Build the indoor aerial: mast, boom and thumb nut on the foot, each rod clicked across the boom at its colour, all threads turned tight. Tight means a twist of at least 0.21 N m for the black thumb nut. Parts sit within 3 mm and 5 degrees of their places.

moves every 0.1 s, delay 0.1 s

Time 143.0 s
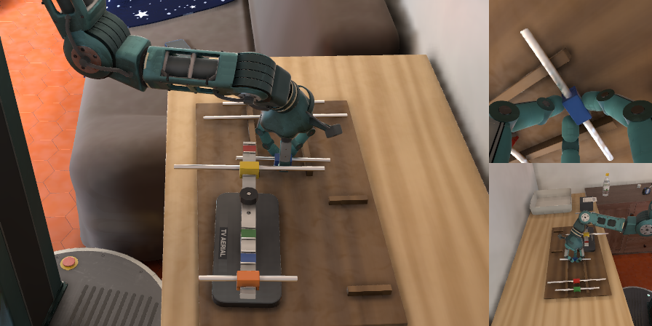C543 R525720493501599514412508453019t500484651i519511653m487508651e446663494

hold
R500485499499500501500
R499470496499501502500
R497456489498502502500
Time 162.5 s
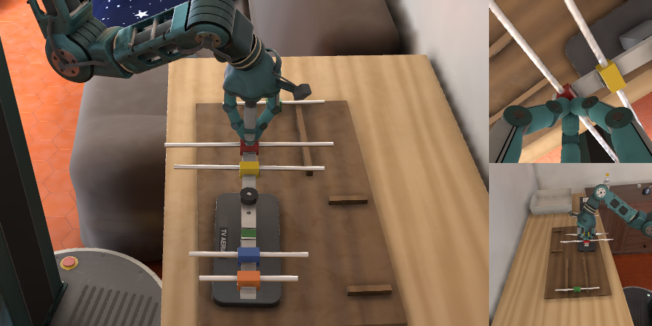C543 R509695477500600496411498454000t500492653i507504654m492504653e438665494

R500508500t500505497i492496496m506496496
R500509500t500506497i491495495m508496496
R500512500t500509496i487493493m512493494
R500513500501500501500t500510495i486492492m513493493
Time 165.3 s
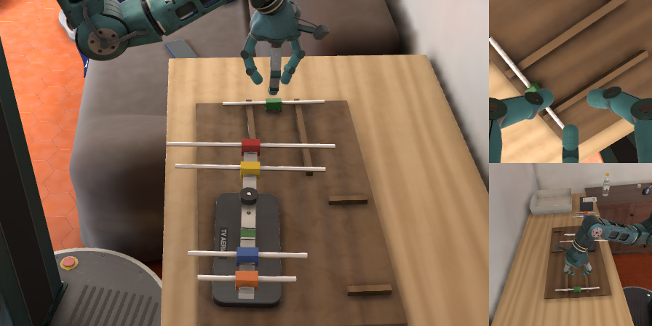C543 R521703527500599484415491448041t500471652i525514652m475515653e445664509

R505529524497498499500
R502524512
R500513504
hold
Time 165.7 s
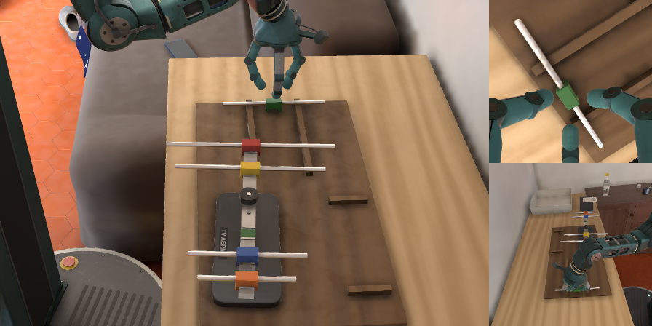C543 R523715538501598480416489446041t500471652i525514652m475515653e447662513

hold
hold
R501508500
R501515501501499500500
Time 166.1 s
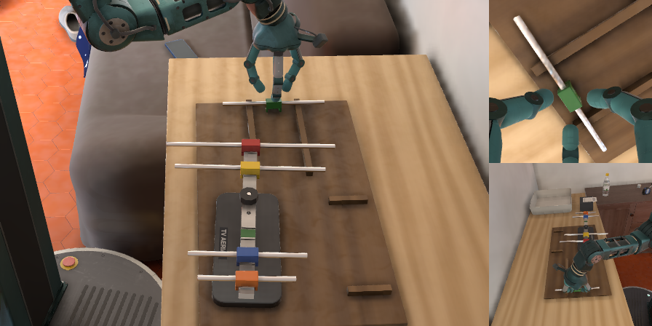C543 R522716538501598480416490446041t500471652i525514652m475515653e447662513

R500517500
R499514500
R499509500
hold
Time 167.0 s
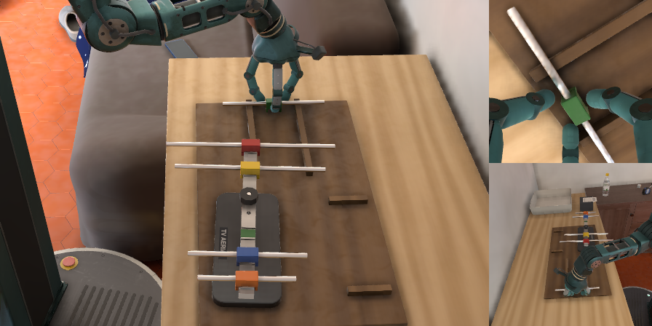C543 R522723538501598481417490445037t500473652i523514652m477513653e447663513

Rt500505500i496498500m505497500
Rt500505500i496498500m505497500
Rt500505500i496498500m505497500
Rt500505500i501500500m501500500
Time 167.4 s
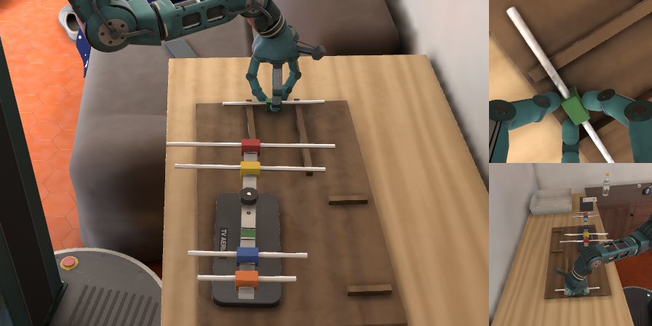C543 R522723538501598481417490445026t500479652i520511652m482510653e447663513

Rt500502499i496498498m504498498
Rt500504498i491495496m508495496
Rt500506496i486492493m512493493
Ri487493494m511494494
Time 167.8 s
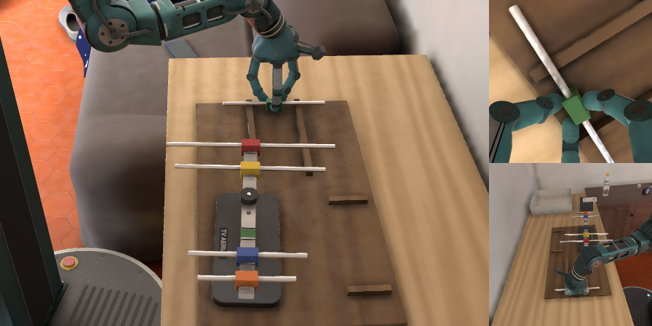C543 R522723538501598481417490445022t500482652i519511652m484509652e447663513

Rt500507497i488493495m510494495
R500498500
R501496500
R501493500
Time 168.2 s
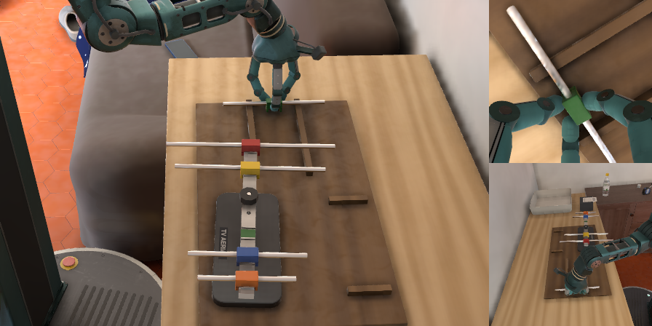C543 R522723538501598481417490445019t500484651i519511653m487507651e447663513

R501492500
R500495500
hold
hold
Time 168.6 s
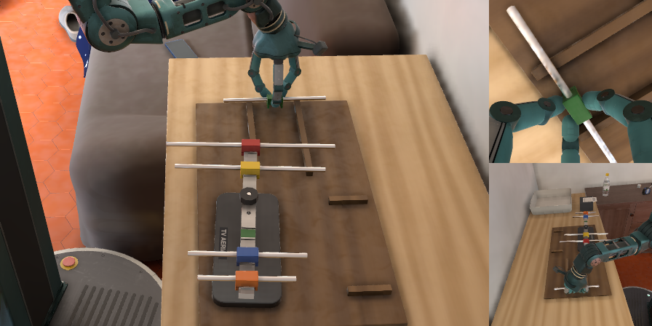C543 R523720538501598481417490445018t500485651i520511653m487507651e447663513

R500487496
R499474491501501500500
R498465479502501501500
R497463468
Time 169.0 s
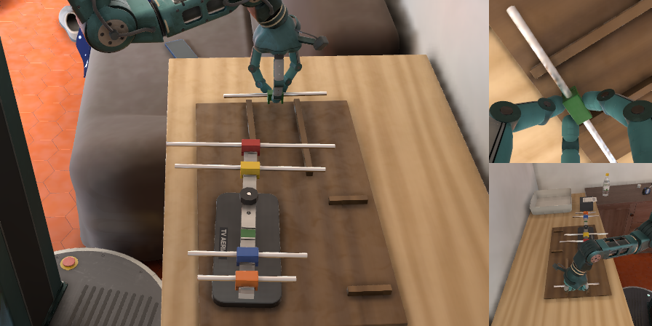C543 R523715537501598482417491446018t500485651i520511653m487507651e446663512

R496465458501501502500
R495470454501501502500
R495475451501501501500
R495478450501502501500
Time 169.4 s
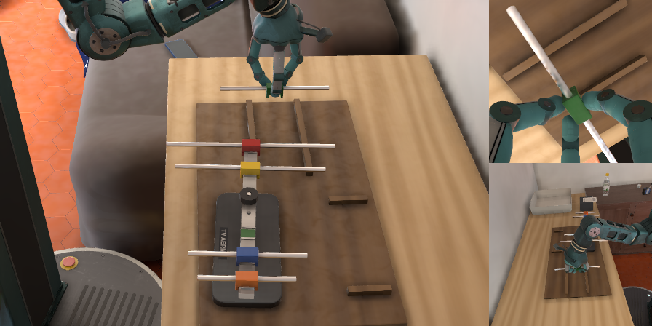C543 R521701521499599484416491446018t500485651i520511653m488507651e446664507

R494481448
R494483448500501501500
R493485447500501501500
R493486447500502501500
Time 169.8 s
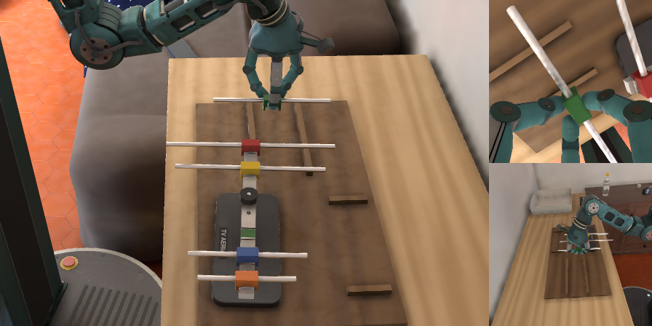C543 R519693499498599486415491448018t500485651i520511653m488507651e446664500

R493487447
R493488447500501500500
R492489446500501500500
R492490446500502500500
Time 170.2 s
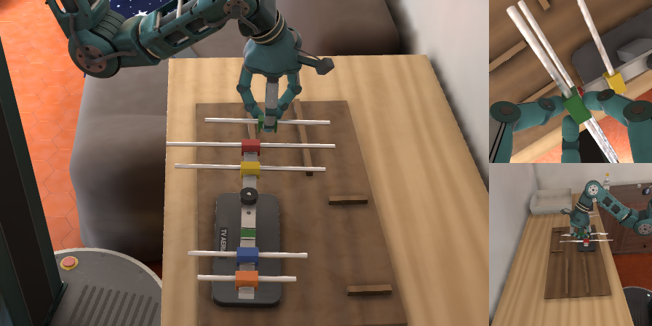C543 R516687477498599486414491449018t500485651i520511653m488507651e448662493

R491493446
R491495446500501499500
R490499446501501499500
R490504447501502499500
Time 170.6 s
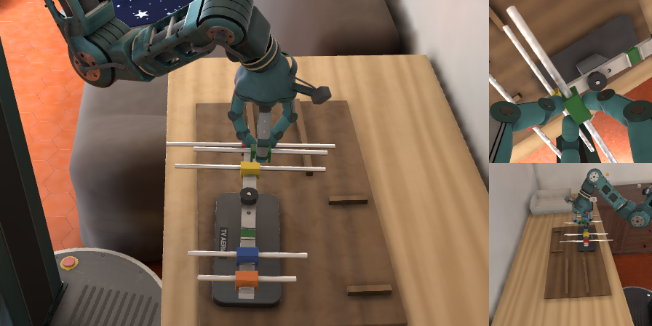C543 R513684455498599487413492451018t500485651i520511653m488507651e451660483

R491512451
R492520457501501499500
R494525472
R497523486501501499500
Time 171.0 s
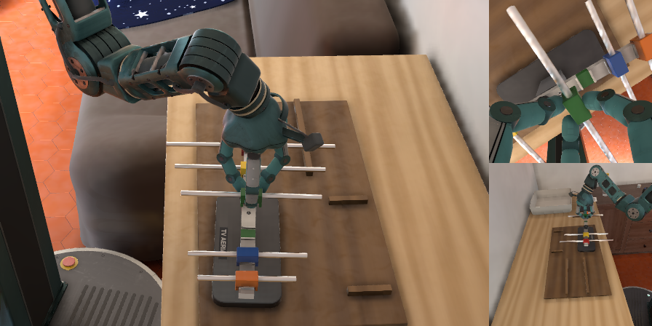C543 R509689434499599489412494453018t500485651i520511653m488507651e450657473

R499515496
R500505500
hold
hold
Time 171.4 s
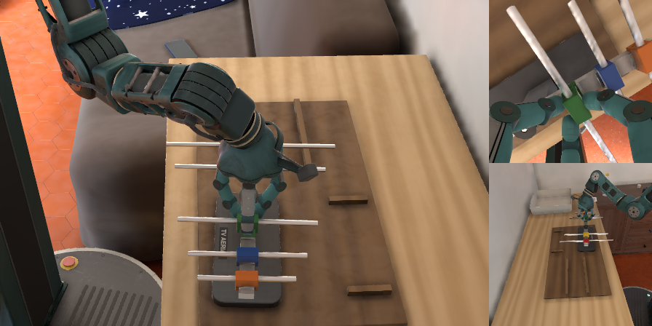C543 R508695430500600490412495453018t500485651i520511653m488507651e449657472

R501504500501500501500
R502507499502500501500
R502508499
R501507500
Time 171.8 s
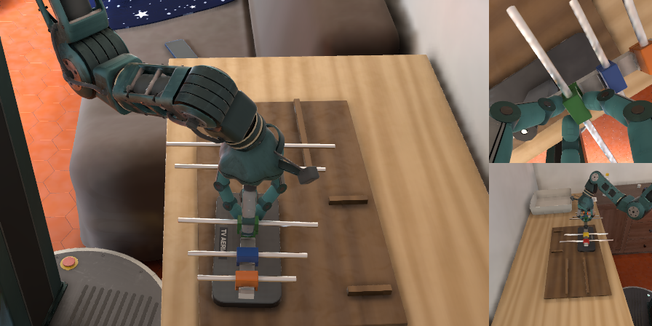C543 R508697430499600492412495453018t500485651i520511653m488507651e449657472

R499506501
R499505500
Rt500501499i491495496m504498498
Rt500494501i498499498m496503500
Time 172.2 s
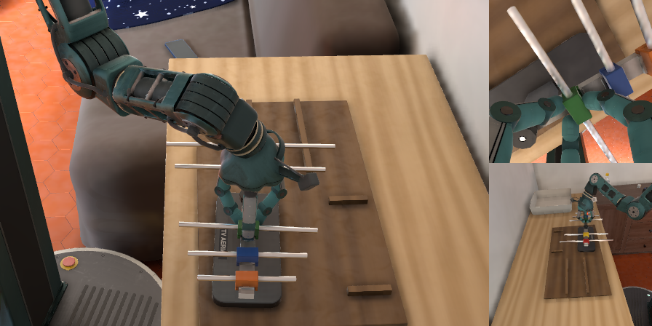C543 R509699430499600492412495453018t500485651i520511653m488507651e449657472

Rt500489502i502501500m490506502
Rt500489502i503502500m489506502
R500500501t500491501m491505501
Rt500497500m496502500
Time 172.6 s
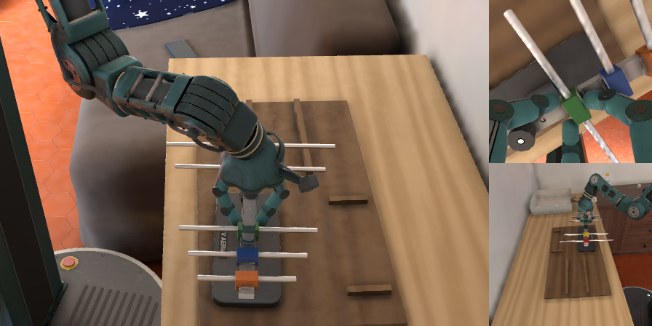C543 R509699430499600492412495453031t500476652i521512653m480511652e449657472

hold
R500499500t500501500
R500495500m501500500
R500490499
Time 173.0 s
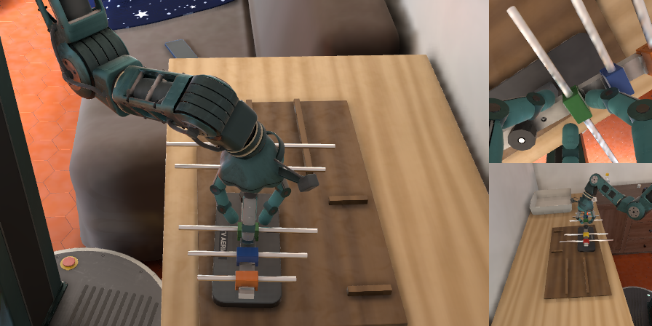C543 R509699430499600492412495453037t500473652i523513653m477514652e449657472

R501488495
R500488492
R500493494
hold
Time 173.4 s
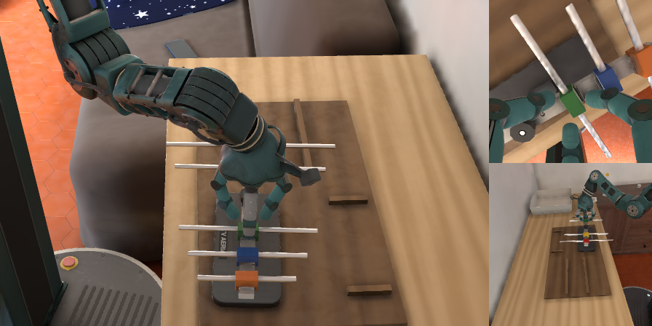C543 R509695429499600492412495453037t500473652i523513653m477513652e450656471

R500500500
Rt500503500i497498500m502499500
Rt500505500i495497500m504498500
Rt500505500
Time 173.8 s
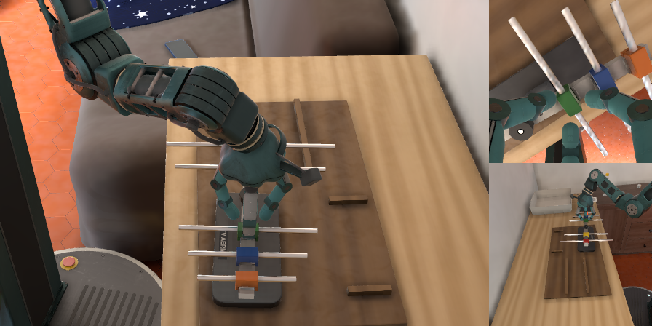C543 R509694428499600492412495453034t500475652i522513653m478513652e450656470

Rt500505500i495497500m504498500
Rt500505500i495497500m504498500
Rt500505500i495497500m504498500
Rt500505500i495497499m504498500
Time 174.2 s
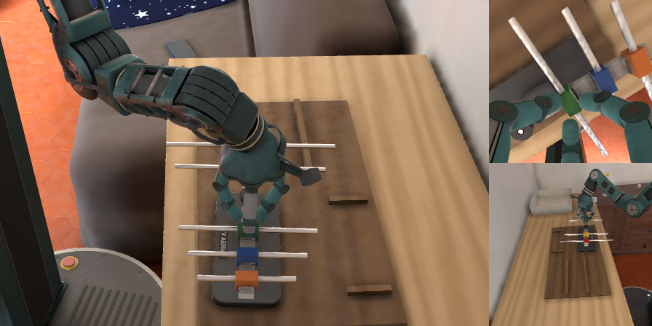C543 R509694428499600492412495453022t500481652i516509653m482510652e450656470

Rt500505500i495497499m504498500
Rt500505500i495497500m504498500
Rt500505500m504498500
Rt500505500i496498500m504498500
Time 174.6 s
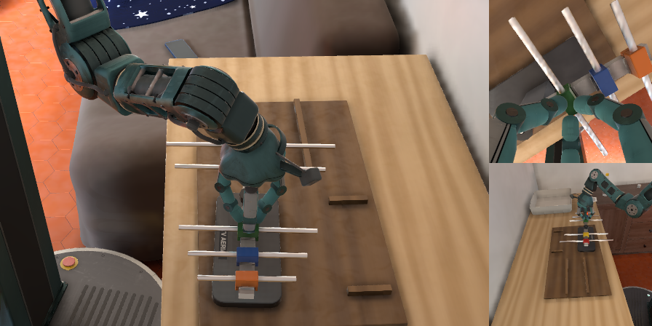C543 R509694428499600492412495453010t500487653i511506653m487508652e450656470

Rt500505500i495497500m504498500
Rt500505500i495497500m504497500
Rt500504500m504497500
Rm505497500
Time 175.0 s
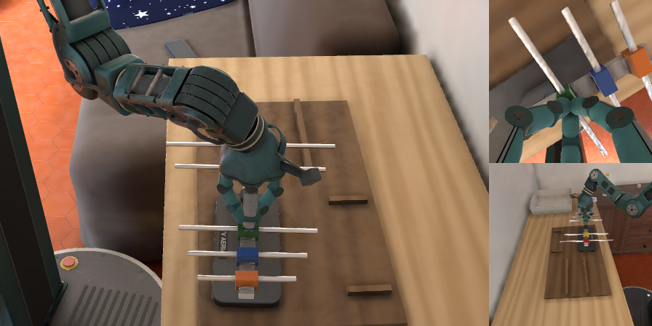C543 R509694428499600492412495453001t500492653i507504654m491505653e450656470

R500503500t500502499i497498498m503498499
R500506500t500506497i492495496m505497497
R500508500
R499510500t500508497i491495495m507496496
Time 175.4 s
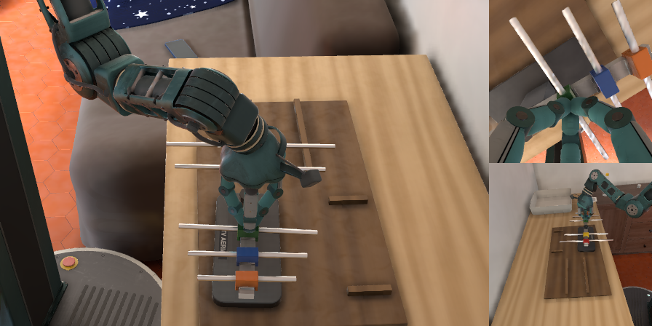C543 R509695428499600492412495453000t500493653i507504654m492504653e450656470

R499512500t500510495i487492492m511494494
R499515500t500511494i486492491m512493492
R499517500
Rm511494493
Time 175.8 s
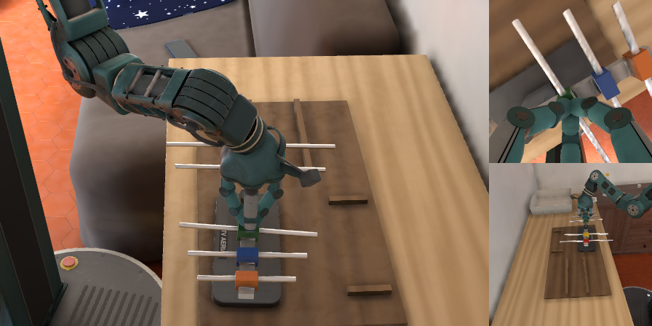C543 R509696428500600491412496453000t500494653i506503653m493504652e450656470

R498512500
R498507500
R498500500
R498493500
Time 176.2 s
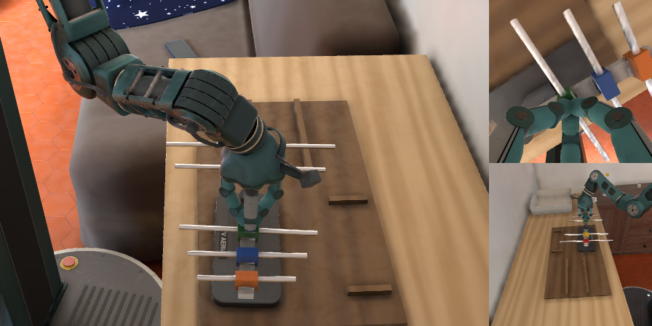C543 R509696428500600492412496453000t500494652i506503653m493504652e450656470

R499492500t500511495i486492492
hold
hold
hold
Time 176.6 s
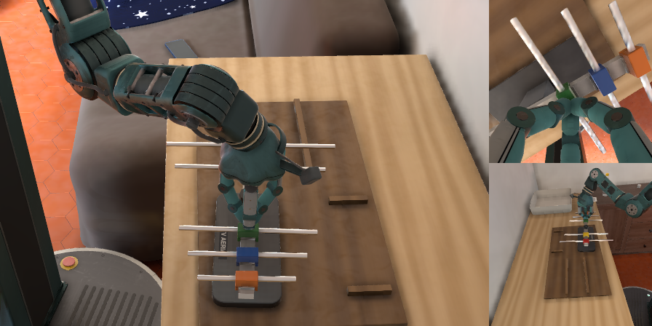C543 R509694428499600492412495453000t500493653i506504653m493504652e451656470

hold
hold
Rt500505497i493496496m504498498
R500500500i494496496
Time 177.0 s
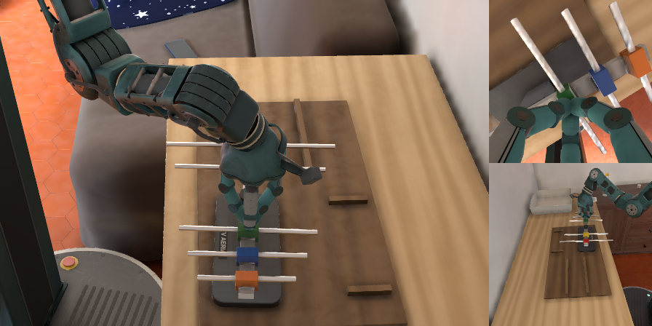C543 R509694428499600492412495453000t500493653i506504654m493504652e451656470

hold
Rt500505497
hold
Ri494497497
R500499501500502500500t500502498i497498497m502499498
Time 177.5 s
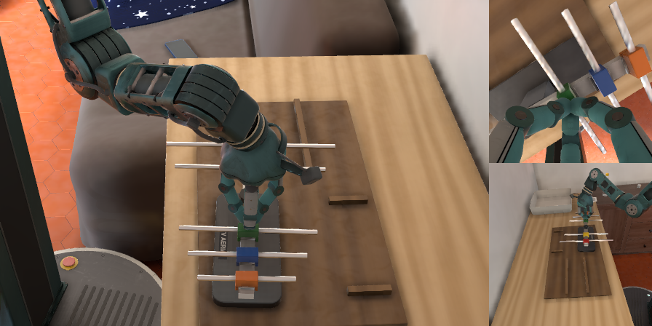C543 R509694428499600492412495453000t500493653i506504653m493504652e451656470

R500496502501506500500t500491500i507504499m493504500
R500494505501511500500t500479500i518510500m484509500
R500494509501516499500t500477500i521512500m481511501
R501496514501518499500i516509500
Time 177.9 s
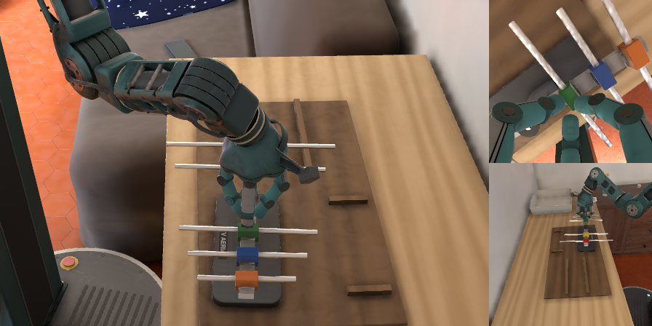C543 R509692429498600493407496463022t500479653i516509653m484509652e450656471

R500497517501519499500
R500498518502519499500
R500500518502519499500
R500502518502519499500
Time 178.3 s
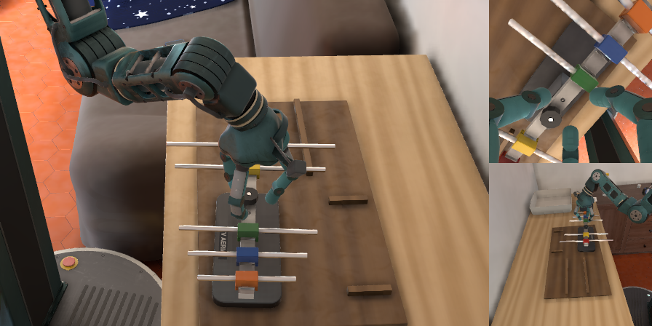C543 R509691436498600496401498490046t500468652i527516652m473516653e448659476

R501503518501518499500t500501500i499500500
R500504517501518499500
R500505514502518499500
R500506510502517499500
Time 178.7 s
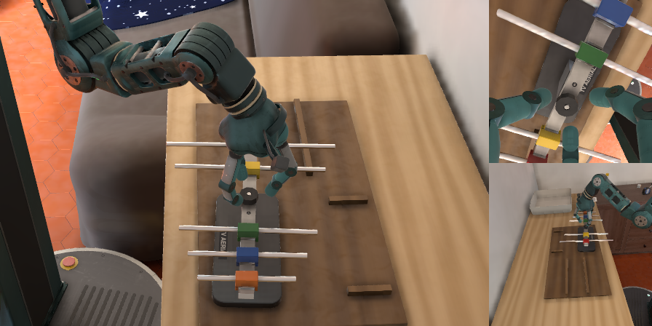C543 R509692443499600499401499516046t500469652i527516652m473516653e445662483

R500506506501513499500
R500504503500508500500
hold
hold
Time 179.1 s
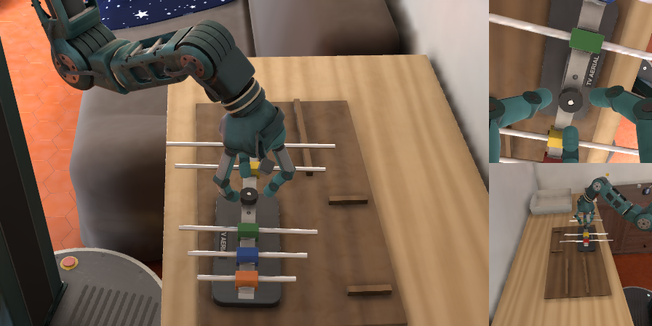C543 R509694446500600500405500532046t500469652i527516652m473516653e443663486

hold
hold
hold
R499500500
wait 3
R500505501500502500500
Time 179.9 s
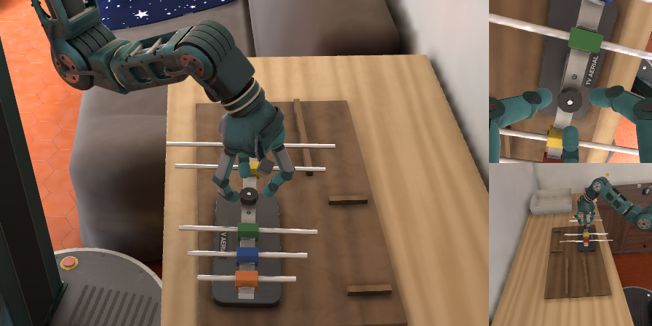C543 R509694446500600500405500532046t500469652i527516652m473516653e443663486

R500509501500504499500
R499511501500505499500
R500510500500505500500
R500508500
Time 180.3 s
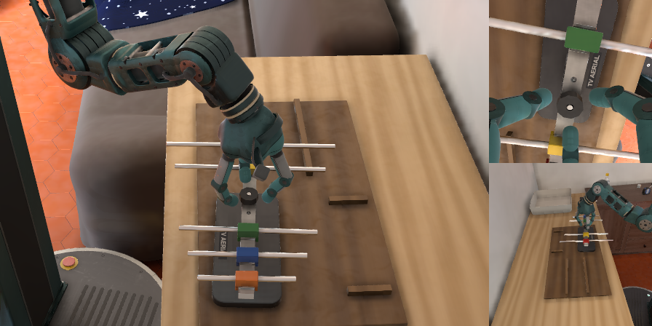C543 R509698446500600500407500537046t500469652i527516652m473516653e441664487

R500506500500502500500
hold
hold
R500500500
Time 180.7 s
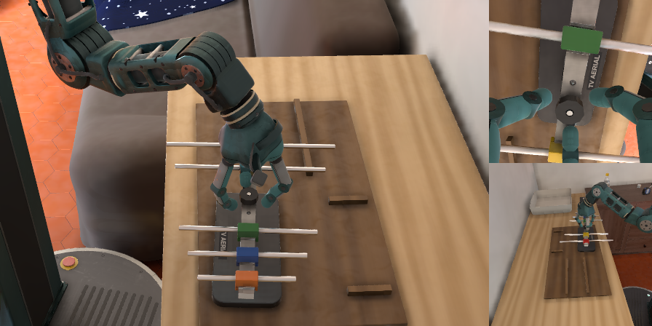C543 R509700446500600500408500539046t500469652i527516652m473516653e441664488

Rt500505500i495497500m506497499
Rt500511500i491495500m511494499
Rt500512500i490494500m511494500
Rt500503499i496498499m504498499
Rt500513494i483490491m517490491
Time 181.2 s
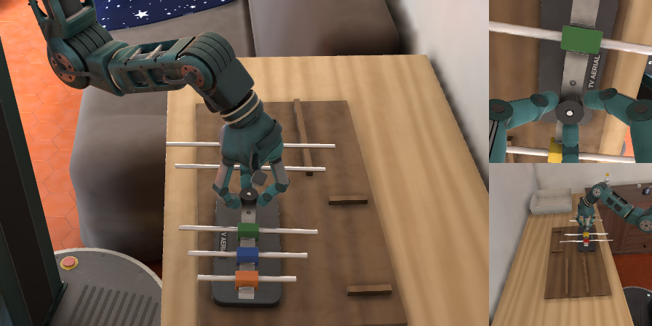C543 R509700446500600500408500539028t500478653i520512653m481511652e441664488

Rt500525485i469482477m530483477
Rt500533479i461478467m538478467
Rm536479468
R501499500500489500500t500532479i464479469m535479469
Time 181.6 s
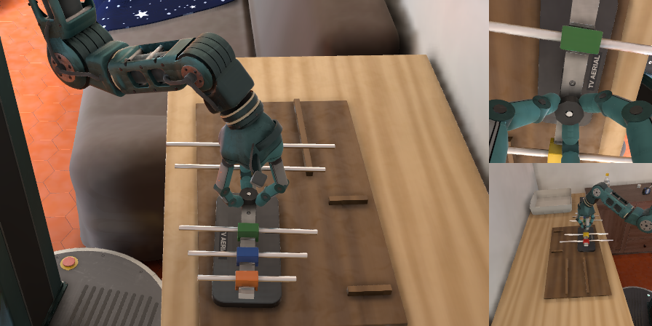C543 R509700446500600500408500539021t500480651i516509651m485509650e441664488

R501499500500470500500
R501498500500455500500i464479469
R501499500501449500500
R501499500501449499500
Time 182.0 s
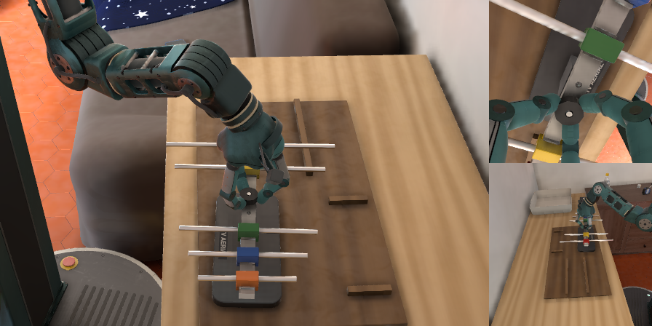C543 R508700446500600500400500505021t500480651i516509651m485509650e441663485

R501498501500449499500
R501498501500449500500
R501499501500449500500
R501498501501460500500
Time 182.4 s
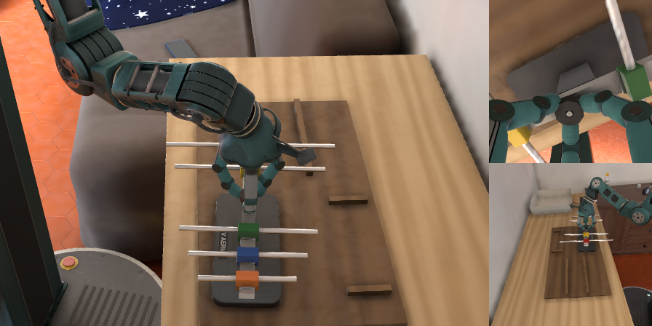C543 R508700446500600500421500438021t500480651i516509651m485509650e447660478

R501498502501479500500
Ri465478469m535479470
hold
Ri465478469m535478470
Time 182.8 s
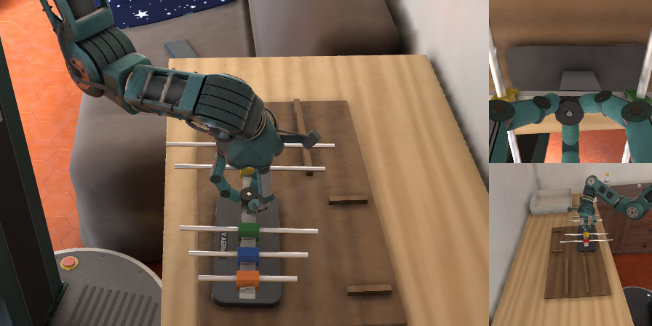C543 R509700445501600501449501414021t500480651i516509651m485509650e451657474

Rt500517491i480487487m520488487
Rt500499500i499500500m501500500
Ri501500500m499500500
Rt500499500i501500500m499500500
Rt500499499i501500499m499500499
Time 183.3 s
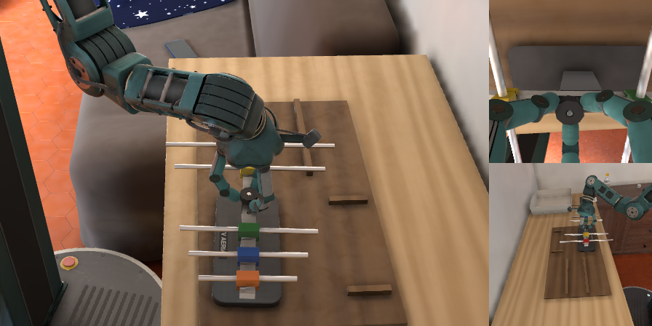C543 R509700446501600501449501414026t500478651i518511652m482510651e451657474

Rt500498500i501501499m499501499
Rt500493501i506504500m493504500
Ri508505501m491505501
Rt500494501
